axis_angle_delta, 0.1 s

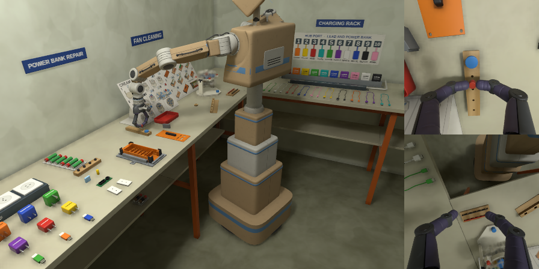R 310 -278 1048, 0 0 -100, 1 100 0, 52, tips 0 -35 146, 0 34 147. L 328 640 895, 0 0 -100, -26 96 0, 10, tips 0 15 130, 0 -12 130. Base. Camera -1017 1376 1587, 66 -59 -46, -68 -73 -4

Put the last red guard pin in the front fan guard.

right position: 0.0 0.0 0.0; thumb: 0.0 0.0 0.0; index: 0.0 0.0 0.0
left position: 0.4 -0.7 0.5; rotation: -0.02 0.02 -1.00 4.0; gripper: 0.0; thumb: 0.0 -0.2 -0.1; index: 0.0 0.3 -0.1
base: 0.0 0.0 0.0
